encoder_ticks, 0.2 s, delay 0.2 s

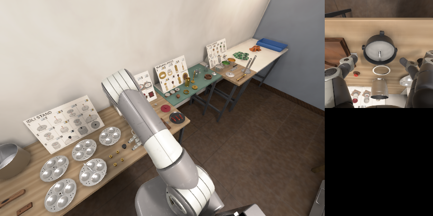R joints -18 52 -20 124 -45 -24 -33, 541 10 61, 29 5 -95, -17 99 0, 113, tips 0 -69 176, 30 120 161, 0 67 178, -30 120 161. Torso joints 927. Base. Camera 11 121 975, 61 -30 -74, -44 -90 0
1839,2644,1825,3463,1534,1779,1668,113,0,-69,176,30,120,161,0,67,178,-30,120,161,927,0,0,2048

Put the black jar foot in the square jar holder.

1826,2696,1816,3445,1589,1745,1650,114,0,-69,176,30,125,157,0,67,178,-30,125,157,927,0,0,2048
